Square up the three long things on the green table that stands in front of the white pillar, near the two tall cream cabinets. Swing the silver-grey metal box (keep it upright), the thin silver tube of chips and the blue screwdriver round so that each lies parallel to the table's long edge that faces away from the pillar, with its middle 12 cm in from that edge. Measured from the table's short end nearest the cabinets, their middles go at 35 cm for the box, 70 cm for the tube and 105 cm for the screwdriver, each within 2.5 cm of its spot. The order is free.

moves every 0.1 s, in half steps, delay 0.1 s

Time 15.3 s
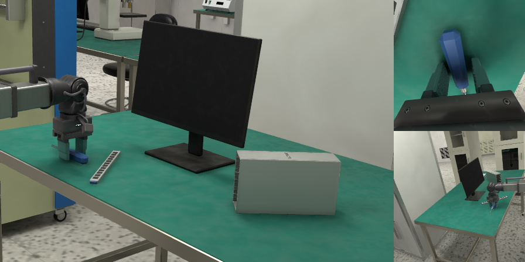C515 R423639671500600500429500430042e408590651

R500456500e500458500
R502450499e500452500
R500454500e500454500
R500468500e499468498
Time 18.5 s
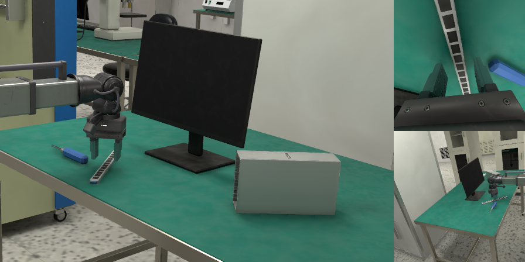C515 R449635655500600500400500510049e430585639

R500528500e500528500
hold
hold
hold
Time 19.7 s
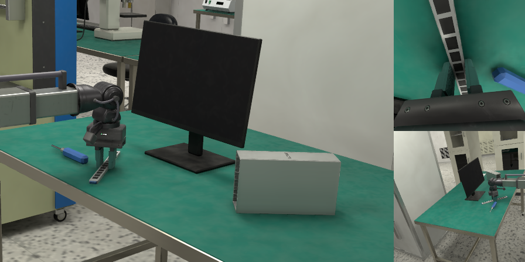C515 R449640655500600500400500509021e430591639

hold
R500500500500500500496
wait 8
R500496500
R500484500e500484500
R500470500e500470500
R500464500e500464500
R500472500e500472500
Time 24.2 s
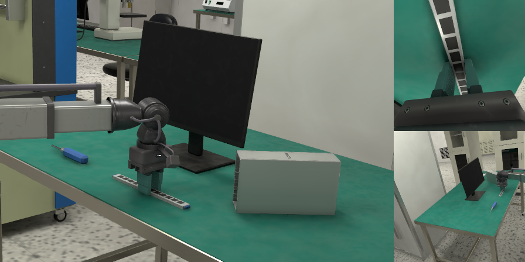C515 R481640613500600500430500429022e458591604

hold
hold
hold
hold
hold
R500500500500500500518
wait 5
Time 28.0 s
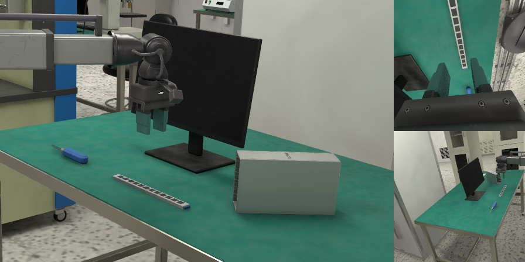C515 R481602613500600500430500429039e458553604

R550500488500482500540
R580500480500472500540
R597500476500466500540
R608500475500462500540
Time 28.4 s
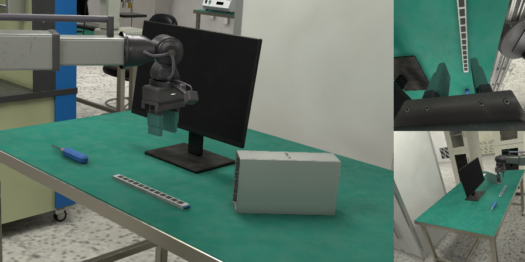C515 R490602611500600500438500421040e467553603

R610500474500460500540
R607500473499460498536
R607500473499460498500
R608500475500460500500
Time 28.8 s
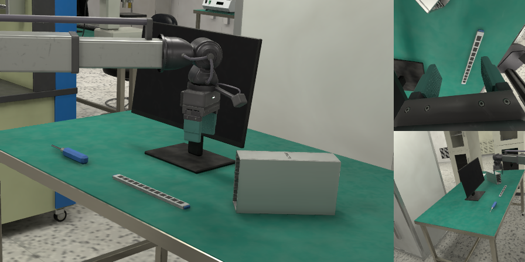C515 R513602606500600500463500407076e489553599

R607500473500462500500
R607500473502462499500
R604500475501462497500
R590500479499468498500
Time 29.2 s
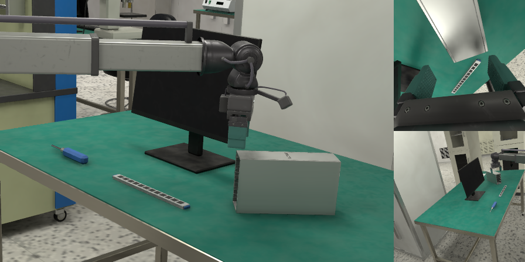C515 R535602601499600500490500401094e511553595

R568500484499476498500
R538500490500486500500
hold
R500500500
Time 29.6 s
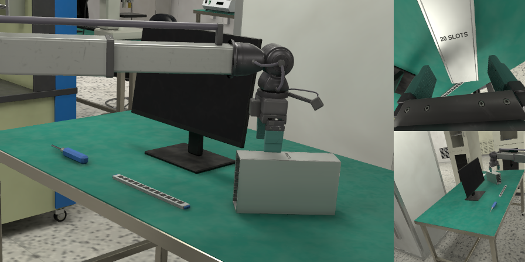C515 R549602597500600500508500400094e525553592

hold
hold
R500504500
R500516500e498516501
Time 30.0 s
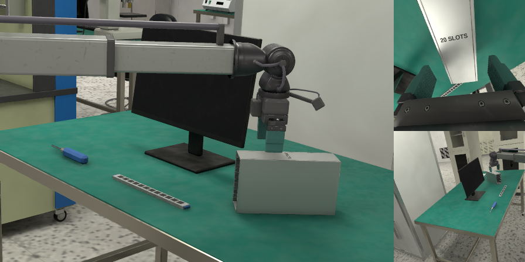C515 R549602597500600500508500400094e525553592

R500534500e498532501
R500550500e498544501
R500558500e498548501
R500560500e498548501
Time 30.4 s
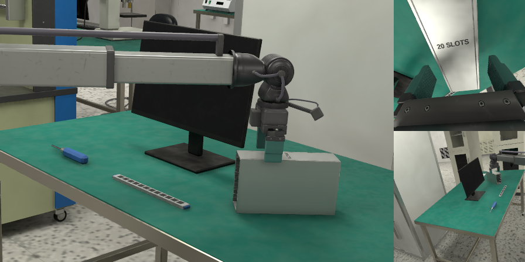C515 R549609597500600500508500400094e525559592

R500560500e498546501
R500556500e498546501
R500546500e498546501
hold
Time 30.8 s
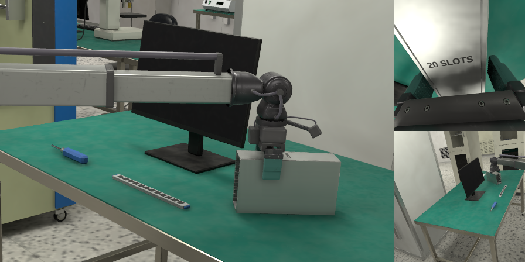C515 R549619597500600500508500400094e525569592

hold
hold
hold
hold
R500500500500500500466
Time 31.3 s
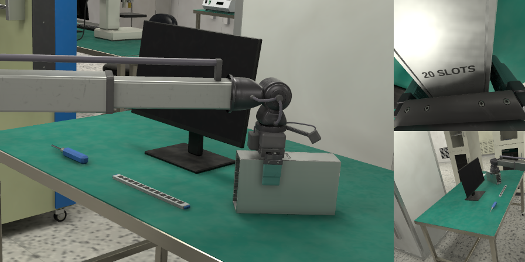C515 R549621597500600500508500400094e525572592

hold
hold
hold
hold
hold
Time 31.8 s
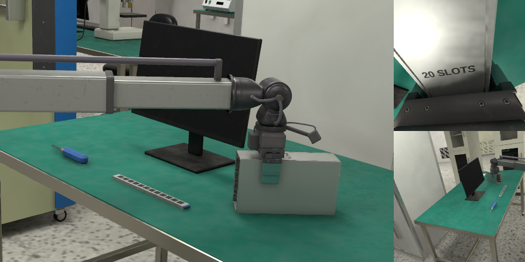C515 R549621597500600500508500400073e525572592

hold
hold
hold
R500500500500500500490
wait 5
R500498500
R500488500e498488501
R500476500e498476501
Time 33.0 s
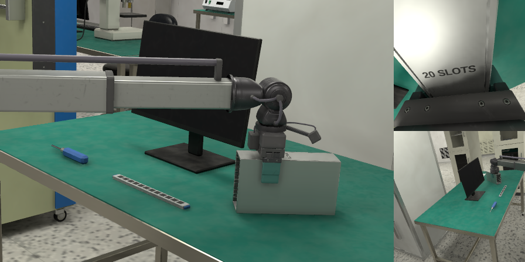C515 R549621597500600500508500400068e525572593

R500472500e497474499
R500482500
R500494500501500497500
hold
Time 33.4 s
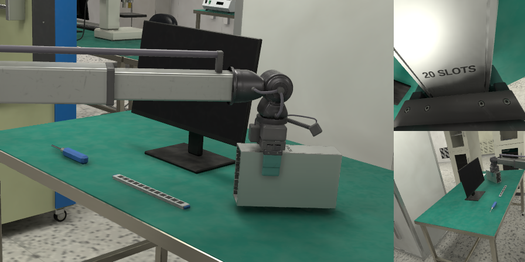C515 R549617597499600500508500400068e525568593

hold
hold
R495500491499506498500
R490498480499514498500
R486498467500522500500
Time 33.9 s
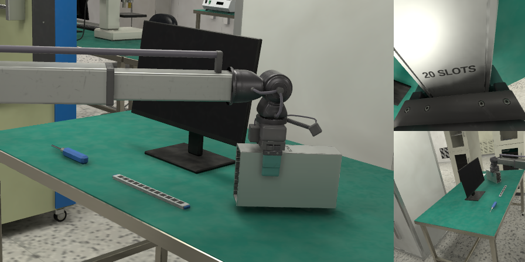C515 R549617597500600500507500400068e525568592

R483500457502526499500
R481500449502532499500
R478500444499536498500
R476500443499536498500
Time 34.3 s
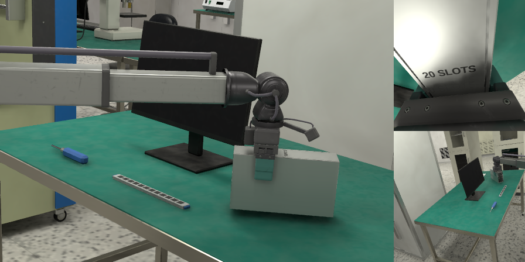C515 R546617588500600501488501401068e521568584

R476500443499536498500
R476500443500538500500
R477498442500538500500
R477498442500536500500
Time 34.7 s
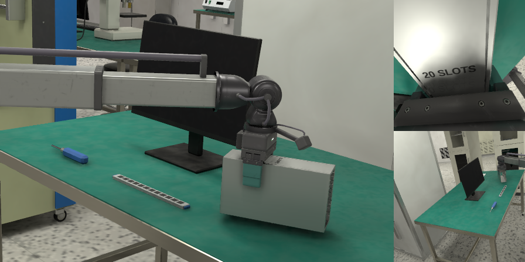C515 R541617577500600500462500408068e516568574

R477498442499536498500
R477500446499534498500
R480500452499530498500
R486500462500522500500
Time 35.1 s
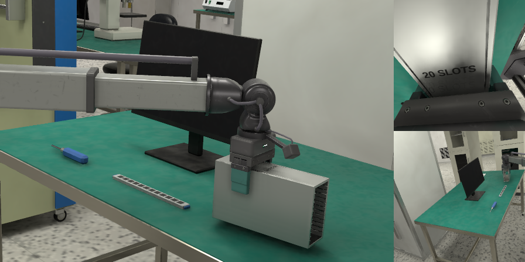C515 R537617565500600500439500421068e512568564

R489500474500516500500
R494500487499510498500
R497500495
hold
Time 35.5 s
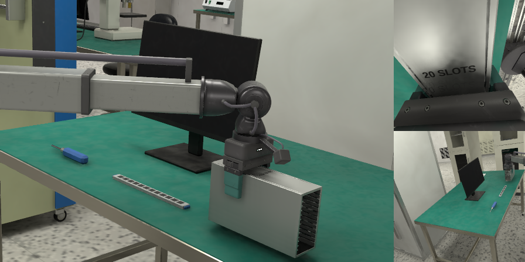C515 R534617559500600501429501429068e509568558

hold
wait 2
R500500500498500501500
hold
hold
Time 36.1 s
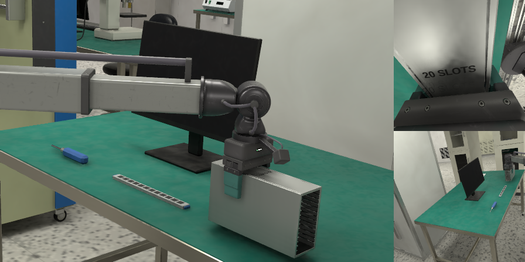C515 R534617559500600500429500430068e510568559

hold
R500504500e500506500
R500514500e500518500
R500524500e500528500
R500526500e500528500
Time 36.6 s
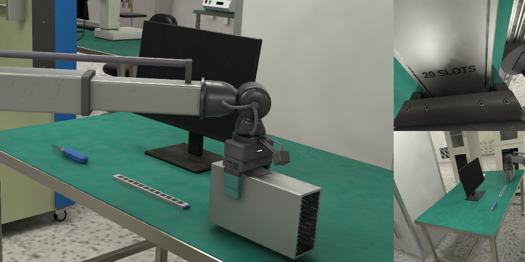C515 R534618559500600500429500430068e510569559

Re500518500
hold
hold
R500498500
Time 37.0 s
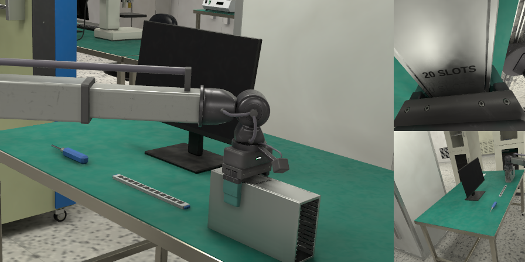C515 R534621559500600500429500430068e509572559

hold
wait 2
R500502500500500500526
hold
hold
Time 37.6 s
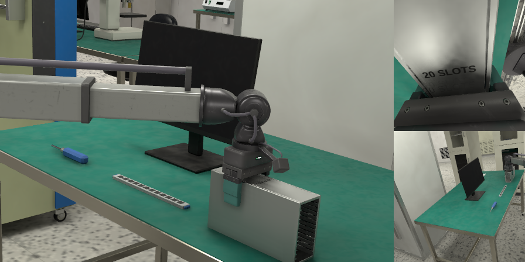C515 R534621559500600500429500430068e510572559

hold
hold
hold
hold
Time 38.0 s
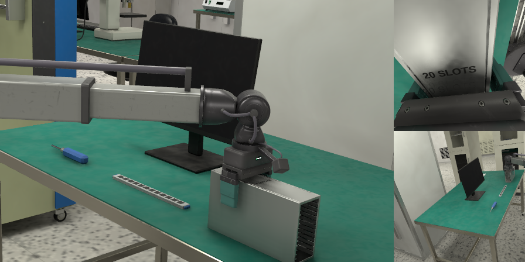C515 R534621559500600500429500430090e510572559

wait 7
R500498500
R500490500e498490501
R500476500e498476501
R500462500e498462501
